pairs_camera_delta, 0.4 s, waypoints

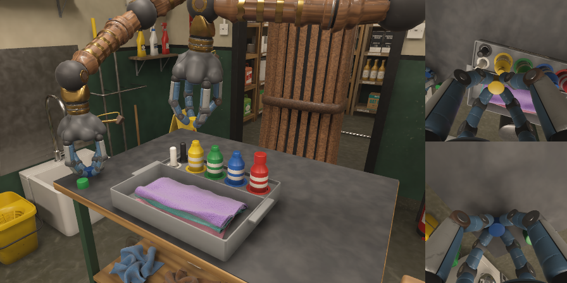R -378 84 891, 0 93 37, -36 35 -87, 22, tips 0 -20 179, 21 1 178, 0 22 178, -21 0 178. L -50 -63 788, -11 89 44, 91 -8 40, 22, tips 0 21 178, 20 0 179, 0 -21 178, -22 0 178. Base. Camera 428, 0 -93 -37

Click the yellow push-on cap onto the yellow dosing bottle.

R: position x=+0 y=+0 z=+0 rotation rx=+0.0 ry=-0.3 rz=+0.0 grip=-15 thumb thumb_x=+2 thumb_y=+22 thumb_z=-13 index index_x=-33 index_y=-4 index_z=-23 middle middle_x=-1 middle_y=-32 middle_z=-20 ring ring_x=+30 ring_y=+3 ring_z=-20 | L: position x=+1 y=+5 z=+1 rotation rx=-0.5 ry=-0.3 rz=-0.7 grip=-14 thumb thumb_x=+0 thumb_y=-21 thumb_z=-13 index index_x=-32 index_y=+0 index_z=-22 middle middle_x=+0 middle_y=+31 middle_z=-21 ring ring_x=+32 ring_y=-1 ring_z=-21 | base forward=+0 left=+0 turn_left=+0.0
